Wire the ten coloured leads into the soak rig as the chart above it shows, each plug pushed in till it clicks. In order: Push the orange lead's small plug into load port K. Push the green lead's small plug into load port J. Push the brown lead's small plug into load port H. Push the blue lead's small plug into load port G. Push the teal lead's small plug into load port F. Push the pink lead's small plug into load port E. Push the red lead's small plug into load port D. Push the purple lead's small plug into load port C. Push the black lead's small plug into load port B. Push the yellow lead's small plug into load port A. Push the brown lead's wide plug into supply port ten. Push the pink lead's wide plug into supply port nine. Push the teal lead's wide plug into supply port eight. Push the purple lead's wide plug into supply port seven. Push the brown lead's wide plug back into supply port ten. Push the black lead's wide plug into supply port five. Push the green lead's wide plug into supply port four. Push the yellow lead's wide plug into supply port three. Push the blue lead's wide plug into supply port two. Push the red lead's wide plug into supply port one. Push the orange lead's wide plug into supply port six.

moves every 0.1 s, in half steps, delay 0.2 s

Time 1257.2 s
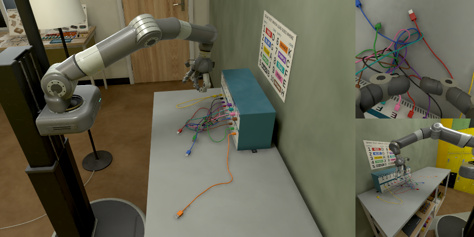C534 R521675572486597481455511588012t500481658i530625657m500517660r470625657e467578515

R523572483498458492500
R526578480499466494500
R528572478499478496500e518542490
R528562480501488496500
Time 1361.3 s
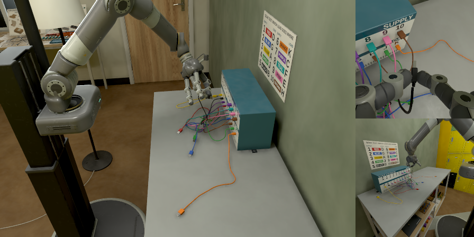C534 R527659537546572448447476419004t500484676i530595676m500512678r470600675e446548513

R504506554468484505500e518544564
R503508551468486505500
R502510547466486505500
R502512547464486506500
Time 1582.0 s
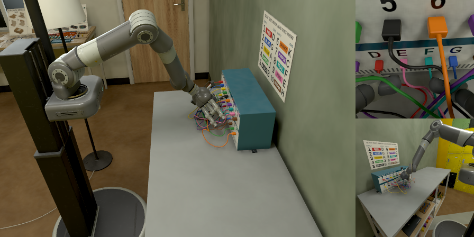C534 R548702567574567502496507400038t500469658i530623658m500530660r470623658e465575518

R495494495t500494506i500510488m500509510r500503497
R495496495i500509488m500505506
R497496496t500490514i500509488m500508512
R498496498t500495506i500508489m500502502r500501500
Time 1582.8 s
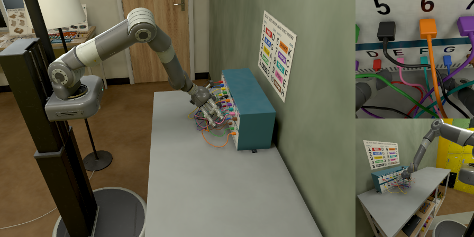C534 R546700566574567502496507400067t500454672i530631650m500544673r470626655e464573516

Ri500505492
Rt500495500i500505492m500505500
R500500498t500487500i500505493m500513500
Ri500504493m500515500
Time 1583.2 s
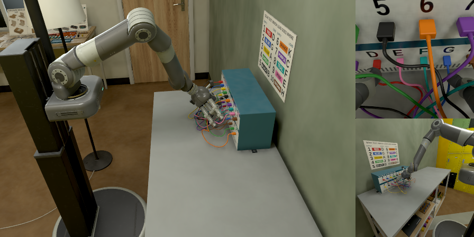C534 R546700566574567502496507400098t500438676i530632649m500559678r470625657e464573516

Rt500488500i500504493
Ri500504493
Ri500504493
Ri500504493
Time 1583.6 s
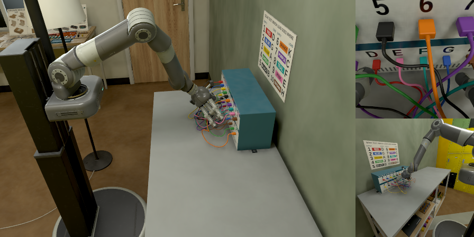C534 R546700565574567502496507400124t500426676i530632650m500574679r470625657e464573516

Ri500504493
Rt500496500i500504493m500504500
R498498498t500492501i500504493m500512500
Rt500487500i500504493m500515499
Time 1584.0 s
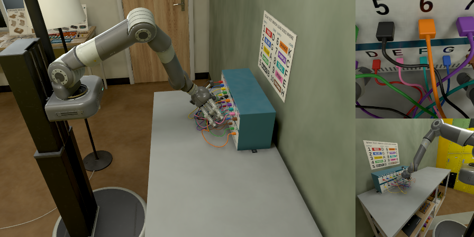C534 R546700565574567502496507400129t500422676i530631650m500575679r470625657e464573516

Rt500490500i500504493
Ri500504493m500504500
Rt500497499i500505493
R500500498i500505493
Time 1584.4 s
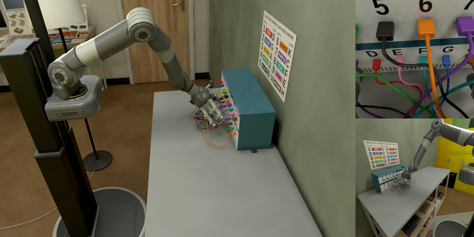C534 R546700565574567502496507400152t500410676i530631651m500591678r470625657e464573516

Ri500505493
Ri500505493
Rt500499500i500505492
Ri500505492
Ri500505492
R494496499i500505492
R486490499i500505492
R482486499i500505493
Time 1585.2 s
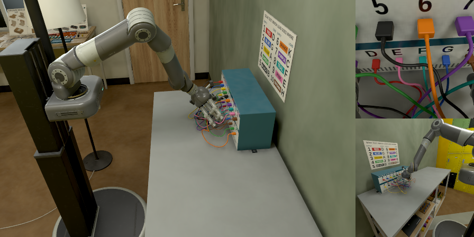C534 R546700565574567502496507400152t500407676i530631651m500591678r470625657e464573516

R484486499i500505493e491486496
R484488499i500505493e491488496
R487488498i500502497e491488497
R492494499i500497503e496492501
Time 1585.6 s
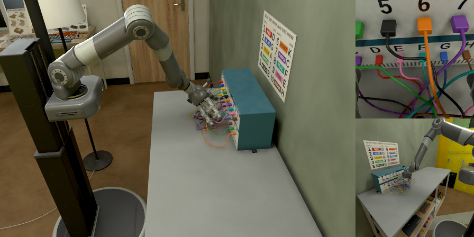C534 R542697565574567502496507400152t500407676i530631650m500591678r470625657e462570515

Ri500496504e500498502
Ri500498502
hold
R498498500i500502499
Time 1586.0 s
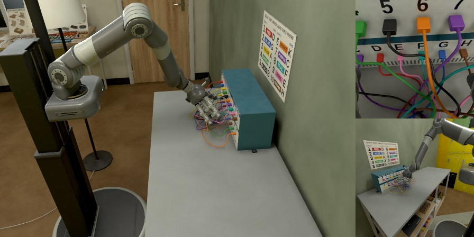C534 R541696565574567502496507400152t500407676i530625656m500591678r470624657e461568515

R496492501
R496486499i500500499
R494482499i500500501
R494480499
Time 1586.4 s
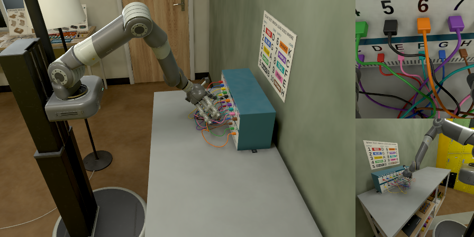C534 R540695565574567502496507400152t500407676i530625656m500591678r470624657e461568515

R494482501
R496484501
R496490501
hold
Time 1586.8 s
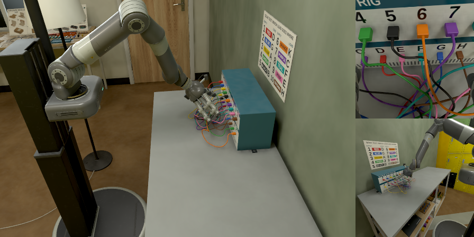C534 R539691565574567502496507400152t500407676i530625657m500591678r470624657e459564515

hold
hold
R500492498t500502501m500497501r500500501
R497482494500500498500t500503502i500495505m500494502r500495505
R495476493499500496500t500505500i500501500m500495500r500499500
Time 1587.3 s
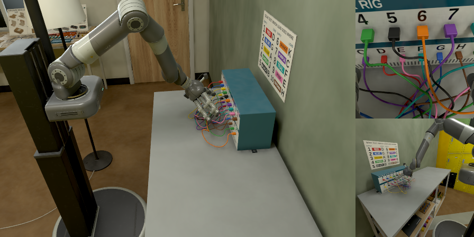C534 R539690565574567502496507400152t500407676i530624657m500591678r470624657e458563515

R494474491499500496500i500501499
R497474486499500496500m500499499r500503497
R499474482497500496500t500505499m500497499
R500476478497500496500t500503499e485484482
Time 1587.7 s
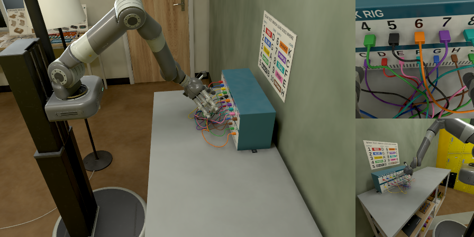C534 R538685563576565502496507400149t500412677i530623658m500585679r470620661e455559514

R502476475499498496500t500507499m500493499
R501482471499498496500t500506500m500496500
R501486473499500496500t500506500m500493500
R502490477499500496500t500508500
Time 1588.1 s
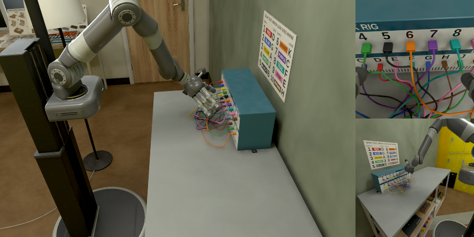C534 R538680559578563501497506400140t500417676i530621660m500580678r470620661e451555511

R501494484499500496500t500504500m500495500
R500498490t500501500m500496500
Rt500501500
hold
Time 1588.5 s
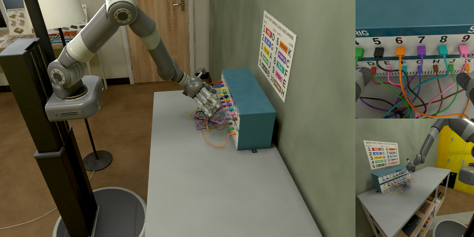C534 R538677554579561501498505400125t500425676i530621660m500574678r470621661e450554508

Rt500501500i500503497m500496500
Rt500502500m500497500
R500500498t500504500m500497500
Rm500496500
R501498496t500504500i500504496
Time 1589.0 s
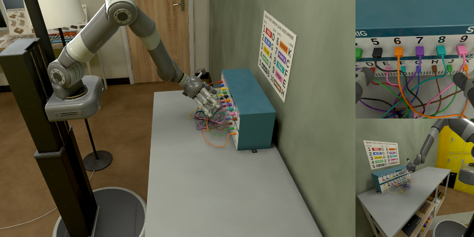C534 R538677553580561501498505400118t500427676i530621661m500569678r470621661e450554508

R503498495m500495500
R503498493t500503500m500496500
R503498491t500507500m500495500
R503498491t500501500m500497500
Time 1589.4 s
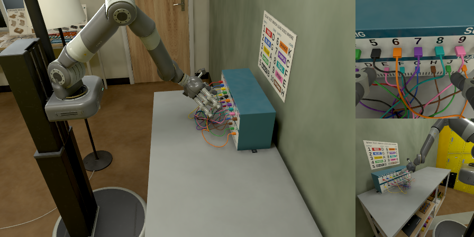C534 R539677552580561501498505400110t500431676i530620661m500564678r470621661e449554507

R503498491500498500500t500502500i500502498m500495500r500501499
R504498489t500504500i500505496m500495500r500504496
R506498487t500508499m500495500
R505496485t500511499m500495500
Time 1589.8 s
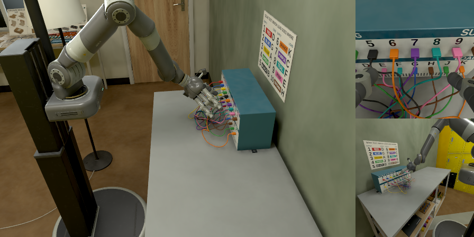C534 R539677550580561502498505400102t500434676i530619662m500559678r470620661e449553506

R504496487t500502500i500502498m500495500r500504497
R503498485t500499500i500502498m500497500r500505496
R505498483t500506500m500495500
R507498482t500511500m500495500
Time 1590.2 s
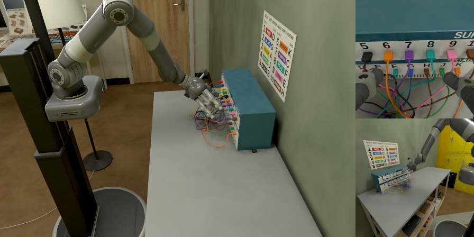C534 R540676547580561502499505400089t500441676i530622660m500553678r470621660e448553504

R507498484t500511499m500495500
R507498484t500506499m500495498
R507498482t500505498m500495496
R505500481t500506493m500494492
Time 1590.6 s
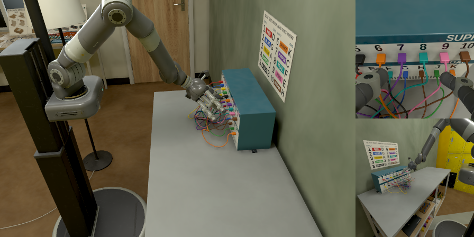C534 R542676544579561502498505400075t500450675i530621660m500548678r470623658e447553502

R505500481t500503499m500497500r500501499
R507502482t500503499i500499500m500497500r500498502
R507502482t500503494i500503497m500496492r500502498
R507502482t500504492m500497492
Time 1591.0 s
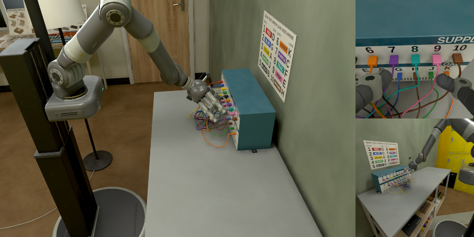C534 R543676540580561502498505400064t500455672i530621660m500542674r470623659e446553500

R507502482t500505491m500495489r500503497
R507504482t500507491m500497493
R505504483t500504494m500496495
R505504483t500506495m500496498
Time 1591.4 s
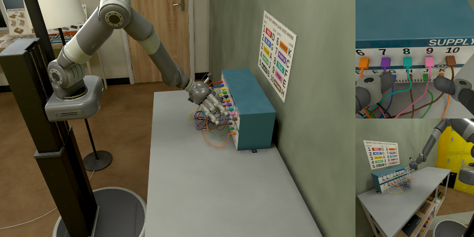C534 R545676536580561502498505400052t500461664i530620661m500536663r470622659e446554498

R505504485502498500500t500505498m500496499
R505504485t500506500m500495500
R505504485t500505501m500495500
R506504487t500506501m500495500
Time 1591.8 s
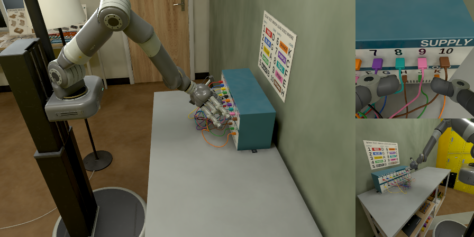C534 R546677532579561503499506400039t500468657i530620661m500531660r470621660e446555495

R504504489m500495500
R504504491m500495500
R503504495t500506500m500495500
R502504498t500502500m500495500
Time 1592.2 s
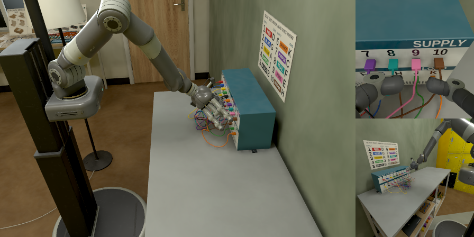C534 R547678529580560503499506400028t500474658i530620661m500525660r470621660e446556492

R502502500t500506500m500495500
R502502500t500503500m500495500
Rt500503500m500495500
Rt500503499
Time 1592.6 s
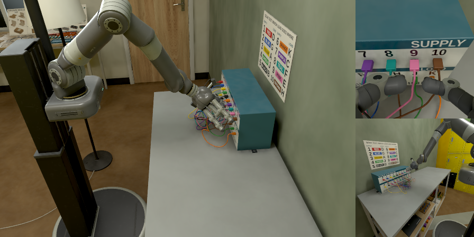C534 R548679529580560503499506400018t500478658i530620661m500519660r470621660e447557492

R502502500t500504499
R504506501t500501499m500498499r500502498
R508510501t500501499i500501499m500497499r500499500
R508512501i500504496m500499500r500503497
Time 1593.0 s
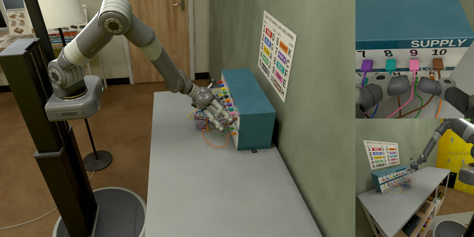C534 R548680529580561503499506400010t500482658i530620661m500515660r470621660e447557492

R506510501t500501500i500502498m500498500r500502498
R504506501i500505495m500500501r500506494
Rt500501501i500503497m500501501r500506494
Ri500503497
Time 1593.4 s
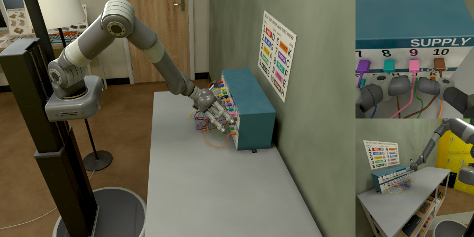C534 R550682529580561503499506400007t500482657i530619662m500513659r470618662e449560492

Ri500506494
R500500500m500501500
R504506499
R510512500
R512514500
R510512500i500506495
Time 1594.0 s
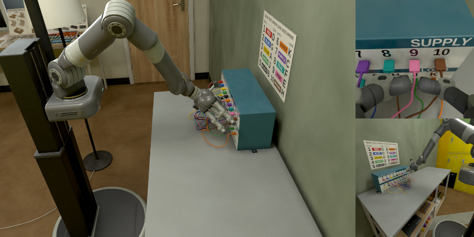C534 R550683529580561503499506400008t500483658i530619662m500514660r470619662e450560492

R506508499
R504504499i500504497
R504504499i500502498
hold
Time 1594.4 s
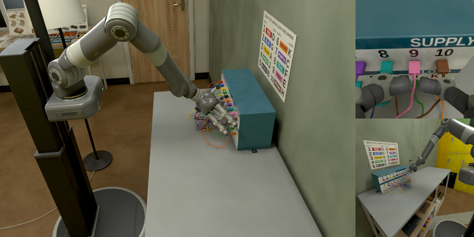C534 R552685529580561503499506400008t500483658i530622659m500515660r470619662e452563491

Rt500501500
Rt500505500i500501499m500496500
R504500499500500500500m500495500
Rt500505500m500495500
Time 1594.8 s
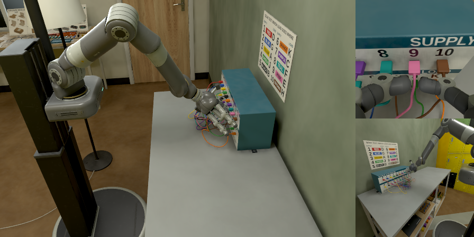C534 R552685529580560503500506400008t500483658i530624657m500515660r470619662e452563491

Rt500505499m500494499
Rm500494499
R506502501t500504499m500499499
R509502503t500505499
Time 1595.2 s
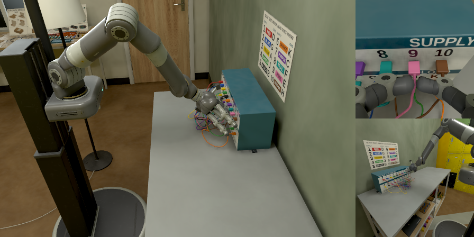C534 R553685529580561503499506400001t500487658i530625657m500512661r470619662e452563491

R513502502t500500499m500498499
R516500499t500501499i500497503m500494498r500504496
R516500499t500500499i500493506m500494498r500502499
R518500501r500500499
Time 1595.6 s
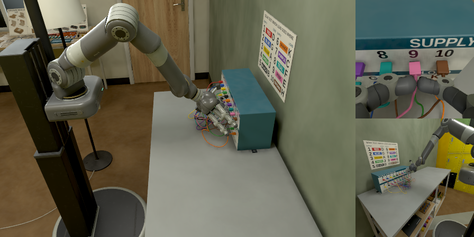C534 R553686529579561503499506400000t500490658i530625657m500513660r470619662e452564492

R520500500r500499500
R522500500i500495504r500496503
Ri500495504r500494505
Rr500494505
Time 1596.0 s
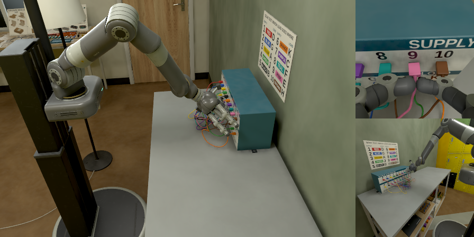C534 R553686529579561503499506400000t500489657i530618662m500512659r470618662e452564492

Ri500498501
Rr500499501
Ri500499500
R518500501i500498502r500501499
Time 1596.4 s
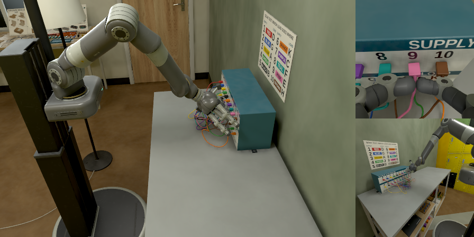C534 R554686529579561503499506400000t500489657i530613666m500511659r470612667e452564492

R517502503r500502498
R515502503
R515502505i500502498r500499501
R519502505i500505496r500497502
Ri500503497
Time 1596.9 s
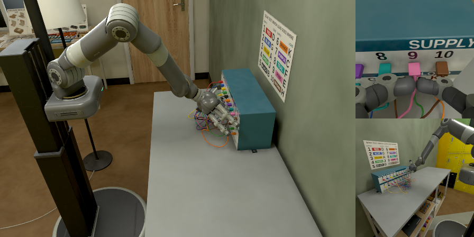C534 R554686529579561502499506400000t500489657i530612668m500511659r470614666e453564492

Ri500499501r500499500
R521502502i500496502r500499500
Ri500496502
Ri500499501
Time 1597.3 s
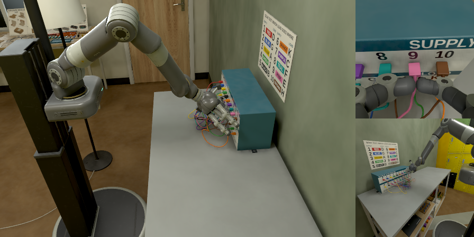C534 R554686529579561502499506400000t500489657i530614666m500512659r470611668e453564492

Ri500500501
R517502505i500499501
R515504505i500501499
Ri500504497
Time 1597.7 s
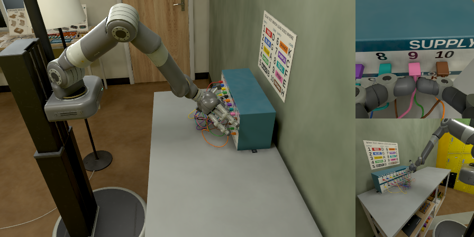C534 R554686529579561502499506400000t500489657i530612667m500512659r470610668e453564492

R515504505i500501499
R518504507
R519504507i500499500
Ri500498501
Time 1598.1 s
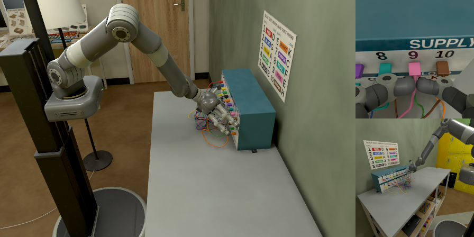C534 R554686529579561502498506400000t500489657i530613667m500512659r470610668e453564492

hold
hold
R513502504
R507500503r500501500
R502500502t500499500i500504498m500497499r500504497
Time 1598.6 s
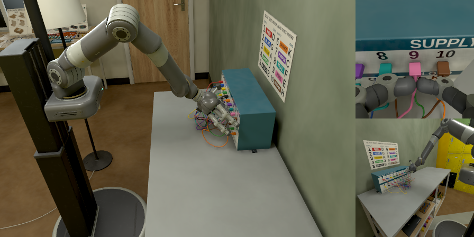C534 R554686529579561502498506400000t500489657i530611668m500512659r470610668e453564493

R496500501t500497501i500510493m500500499r500510493
R496500501497496507500t500495501i500512490m500502500r500513490
R498498502496498513500t500495500i500507494m500502500
R500498502497500517500t500496500m500503501
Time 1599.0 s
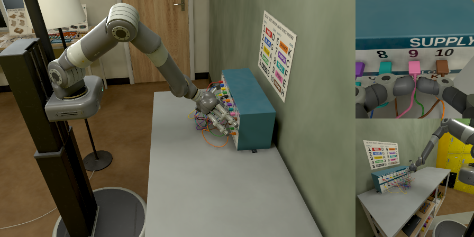C534 R553686529579561502499505400002t500487658i530618663m500512660r470617663e452564492

R500498502497500517500t500497500i500505496
R502498502499498514500t500497501i500505496r500501499
R502498502498498511500i500504496
hold
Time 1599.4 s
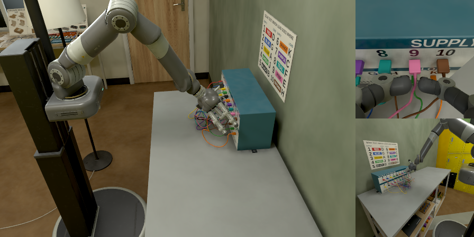C534 R552686529572570501499503400008t500484657i530622660m500515660r470624658e451558500

Ri500503497
Ri500503497
hold
Rm500499500
